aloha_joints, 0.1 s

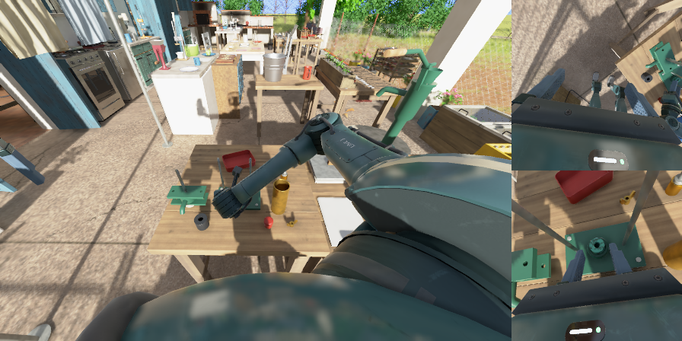R joints 77 37 -114 113 -154 90 126, 471 -220 68, 59 -40 -70, -56 -83 0, 46. L joints 109 37 -98 76 104 -97 38, 541 232 329, 0 0 -100, 0 -100 0, 110. Torso joints 419. Base. Head -35 43. Camera 97 -47 572, 59 -42 -69, -58 -82 0
[1.902, 0.650, -1.714, 1.322, 1.811, -1.694, 0.669, 1.00, 1.338, 0.652, -1.996, 1.969, -2.679, 1.575, 2.205, 0.41, 0.419, 0.000, 0.000, 0.000, -0.615, 0.757]

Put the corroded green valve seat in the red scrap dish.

[1.902, 0.651, -1.714, 1.322, 1.812, -1.693, 0.668, 1.00, 1.304, 0.639, -1.991, 1.864, -2.684, 1.507, 2.193, 0.41, 0.419, 0.000, 0.000, 0.000, -0.614, 0.757]
